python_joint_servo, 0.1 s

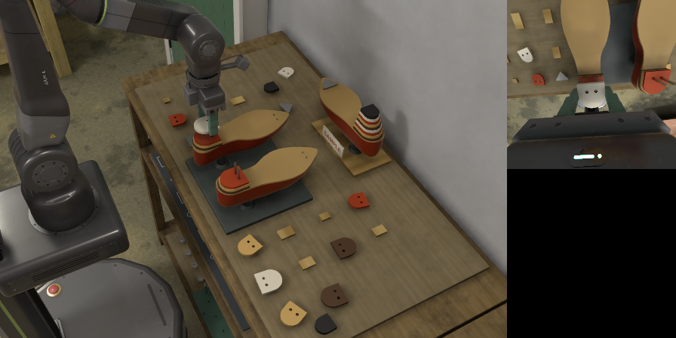R joints -3 16 104 0 61 3, 420 -45 1031, 0 0 -100, 0 -100 0, 49. Torso joints 467. Base. Camera 106 -909 1919, 29 59 -76, 90 -44 0
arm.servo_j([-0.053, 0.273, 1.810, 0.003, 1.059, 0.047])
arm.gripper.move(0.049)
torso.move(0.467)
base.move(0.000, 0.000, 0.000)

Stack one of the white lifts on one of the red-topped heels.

arm.servo_j([-0.053, 0.291, 1.824, 0.003, 1.027, 0.047])
arm.gripper.move(0.038)
